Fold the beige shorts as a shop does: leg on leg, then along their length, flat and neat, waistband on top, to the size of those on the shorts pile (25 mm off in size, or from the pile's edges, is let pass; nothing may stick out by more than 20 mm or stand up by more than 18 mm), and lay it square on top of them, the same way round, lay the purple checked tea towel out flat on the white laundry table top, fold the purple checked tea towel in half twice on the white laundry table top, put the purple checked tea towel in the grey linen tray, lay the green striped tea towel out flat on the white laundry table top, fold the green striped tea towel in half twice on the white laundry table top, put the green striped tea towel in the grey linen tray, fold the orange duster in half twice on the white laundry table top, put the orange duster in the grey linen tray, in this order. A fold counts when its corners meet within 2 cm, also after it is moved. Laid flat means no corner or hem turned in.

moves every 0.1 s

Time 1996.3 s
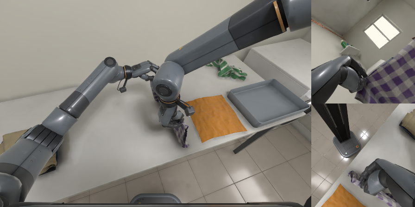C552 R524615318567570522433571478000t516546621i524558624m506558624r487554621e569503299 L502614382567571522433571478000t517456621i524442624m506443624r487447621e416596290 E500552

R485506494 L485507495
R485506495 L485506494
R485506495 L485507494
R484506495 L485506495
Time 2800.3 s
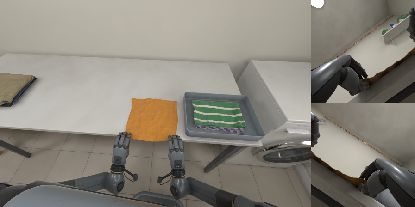C552 R519664322494515599499401515005t518538622i525560625m506560625r486559621e579620243 L466663326515515598497599485009t517467624i524442625m506441625r486442621e406613254 E509552

Rt499500501i499494499m500494499r500495500 L500502501t500495500i499507500m500505500r500505500
R500502501t499499502i500495500r500495500 L500502501t500495500i499507499m500505500r500505500
R500502501t499500501i500496500m500496500r500495500 Lt500494500i499507499m500505500r500505500
Rt499501501i500495500m500496500r500495500 Lt499494500m500505500r500505500
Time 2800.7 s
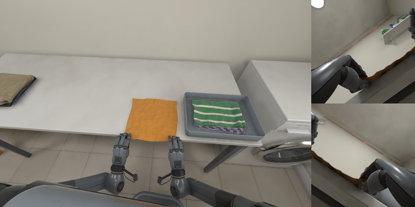C552 R519664321494515599499401515000t518541623i524556625m506555625r487554621e578620243 L466663326515515598497599485000t517464624i524448625m506447625r487447621e407613254 E509552

Ri499493499m500495500r500495500 Lt500493499m500505500r500505500
Rt499497501i499492499m500494500r500495500 Lt500491499m500505500
Ri500497499m500493499 Lt500492498i500503499m500501499
Rt500506498i499492497m500496498 Lt501486495i499508497m500503498
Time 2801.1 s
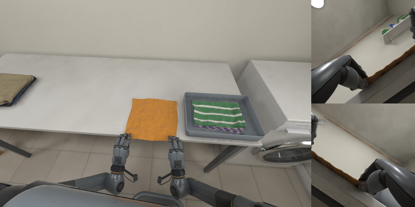C552 R519664321494514599500401514000t517541624i524555626m506552626r487548621e578620243 L466663326515515598498599485000t517463625i524448625m506450625r487452621e407613254 E509552

Rt501513496i499488496m500495497 L499501502500499500500t502478492i499513495m500506496
Rt502519493i499485495m500494496 Lt503476491i499515495m500507497
Ri499485494m500493496 L500500502
Ri499485494
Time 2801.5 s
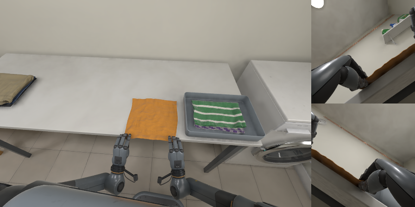C552 R519664321494515599499401515000t517542623i524554626m506552626r487547621e578620243 L466663326515515598498599485000t516462625i524449625m506450625r487452621e407613254 E509552

Rt502518493
hold
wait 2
R501496501496501500500 L500495502497500501500
R501490500493501499500 L500489501494500501500
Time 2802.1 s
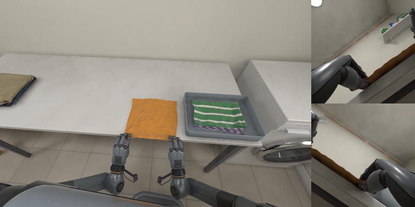C552 R519664321495517598499402517000t517543623i524554626m506553626r487547621e580620242 L466663326515517597497599483000t516462625i524449625m506450625r487452621e406612253 E509552

R500484499491501499500 L499484500491500501500
R499480498489501499500 L499480499489500502500
R499479500488501499500 L499479500488500502500
R500481502487500500500 L500481502487500502500
